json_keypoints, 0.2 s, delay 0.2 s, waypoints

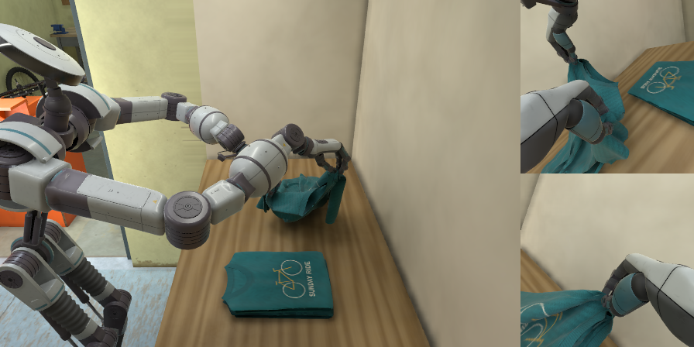R 961 131 319, 38 13 -92, 87 30 40, 0, tips 23 53 151, 29 73 154, 6 72 154. L 715 196 188, 16 -6 -98, -92 36 -17, 0, tips 23 -53 150, 29 -74 154, 6 -71 153. Base. Camera 709 -1120 994, -1 88 -48, 100 0 -1
{"right": {"points": [916.0, 115.7, 428.6, 952.7, 128.1, 314.5, 970.0, 134.0, 322.5], "thumb": [22.7, 53.2, 150.8], "index": [28.6, 73.2, 154.0], "middle": [5.9, 71.9, 153.8]}, "left": {"points": [695.8, 203.2, 306.0, 706.0, 199.6, 186.1, 724.4, 192.4, 189.6], "thumb": [22.8, -52.8, 150.4], "index": [29.0, -74.1, 154.3], "middle": [5.8, -71.1, 153.0]}, "base": [0.0, 0.0, 0.000]}

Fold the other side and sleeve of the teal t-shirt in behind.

{"right": {"points": [910.3, 112.3, 477.8, 948.7, 128.3, 364.8, 965.6, 134.9, 373.3], "thumb": [24.6, 73.8, 141.3], "index": [28.8, 55.5, 147.0], "middle": [6.4, 63.7, 150.0]}, "left": {"points": [673.1, 217.3, 385.3, 688.6, 212.7, 266.0, 707.0, 206.3, 270.3], "thumb": [25.3, -73.6, 141.2], "index": [29.6, -55.7, 146.9], "middle": [6.2, -64.7, 150.1]}, "base": [-0.1, -0.3, 0.001]}
